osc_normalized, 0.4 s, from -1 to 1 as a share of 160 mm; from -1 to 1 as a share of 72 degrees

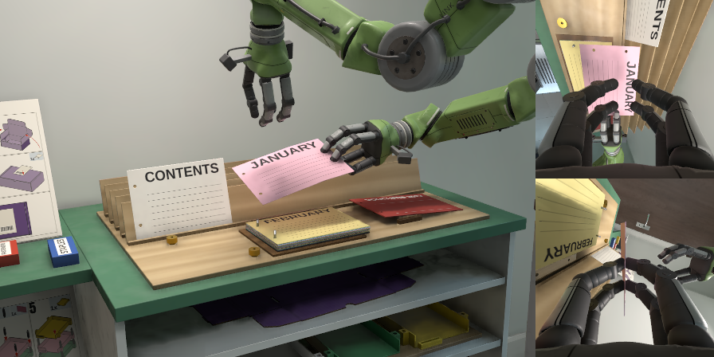R 439 148 967, -1 99 -14, -34 13 93, 0, tips 18 -4 145, 18 6 146, -18 5 146, -18 -5 145. L 438 287 1067, 33 -13 -94, 95 5 32, 17, tips 18 17 147, 18 -17 147, -18 -17 147, -18 16 147. Base. Camera -649 799 1257, 88 -41 -25, -43 -90 -3

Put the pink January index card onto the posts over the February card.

[-0.185, -0.124, -0.245, 0.001, 0.200, -0.024, 1.00, 0.000, 0.000, 0.000, 0.000, 0.000, 0.000, 0.000, 0.000, 0.000, 0.000, 0.000, 0.000, 0.000, 0.000, 0.000, 0.000, 0.000, 0.000, 0.72, 0.000, 0.000, 0.000, 0.000, 0.000, 0.000, 0.000, 0.000, 0.000, 0.000, 0.000, 0.000, 0.000, 0.000, 0.000]
